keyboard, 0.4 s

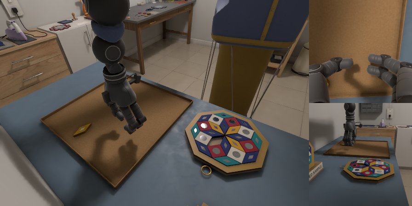R -118 414 393, 0 100 1, 70 1 -71, 32, tips 0 -28 159, 15 26 160, -15 27 160. Camera 461, -3 64 77, 100 5 0

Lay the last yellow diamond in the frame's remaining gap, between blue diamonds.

> a89 f8 w6 q3
